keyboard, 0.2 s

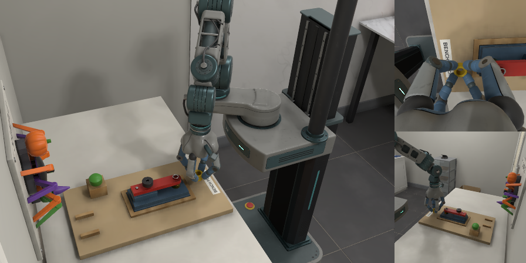R 31 879 960, 0 100 -1, -91 0 40, 24, tips 0 -21 157, 21 0 157, 0 22 157, -21 0 157. Base. Camera 939, 2 60 80, 100 -3 0

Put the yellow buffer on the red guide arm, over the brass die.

> a12 r27 s8 x15
